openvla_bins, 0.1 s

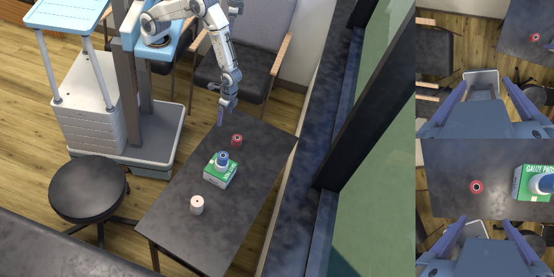R 74 -94 1545, -7 61 79, -54 64 -55, 80. L 104 -487 1580, -7 61 79, -14 78 -62, 80. Camera 2077, 7 -61 -79

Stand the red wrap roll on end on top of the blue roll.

139 138 140 128 131 132 255 128 128 128 128 128 128 255
